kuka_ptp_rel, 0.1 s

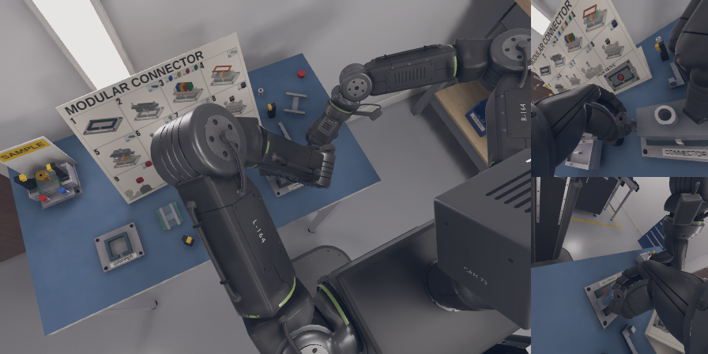R joints 99 41 -114 109 126 -51 -67, 402 -73 940, 0 -1 -100, -44 90 -1, 18, tips 12 25 104, 20 54 105, 6 56 105, -8 34 52, -17 34 46. L joints 122 7 -132 129 69 -72 149, 406 60 941, 0 0 -100, -89 -45 0, 18, tips 14 -24 104, 19 -55 105, 5 -55 105, -8 -34 52, -17 -33 47. Torso joints 725. Base. Camera 151 245 1711, 30 -19 -94, -44 -90 4

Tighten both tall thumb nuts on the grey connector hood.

R: PTP_REL {A1 3.95, A2 -0.26, A3 -4.77, A4 2.96, A5 -5.73, A6 6.03, A7 11.89}
R: GRIP(2.5)
R: SET_thumb({thumb_x 0.6, thumb_y 1.6, thumb_z -0.8})
R: SET_index({index_x 0.2, index_y -1.4, index_z -0.6})
R: SET_middle({middle_x 0.0, middle_y -1.5, middle_z -0.5})
R: SET_ring({ring_x 0.0, ring_y 0.0, ring_z -1.1})
R: SET_little({little_x -0.1, little_y 0.1, little_z -1.1})
L: PTP_REL {A1 -0.43, A2 3.14, A3 -0.29, A4 1.00, A5 -4.34, A6 2.48, A7 -6.27}
L: GRIP(2.6)
L: SET_thumb({thumb_x -0.3, thumb_y -1.2, thumb_z -0.9})
L: SET_index({index_x -0.1, index_y 1.3, index_z -0.5})
L: SET_middle({middle_x 0.1, middle_y 1.2, middle_z -0.4})
L: SET_ring({ring_x 0.1, ring_y 0.0, ring_z -1.0})
L: SET_little({little_x 0.2, little_y 0.0, little_z -1.1})
